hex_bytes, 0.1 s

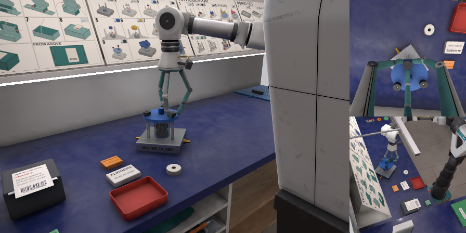R -14 267 768, 0 100 0, -98 0 -21, 31, tips 0 -22 200, 19 11 200, -19 11 200. Base. Camera 408, -1 35 94, 100 2 0

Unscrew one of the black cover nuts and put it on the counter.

7FD7FC8027FF8027C9DF88008128007F07F6800800800800800800800
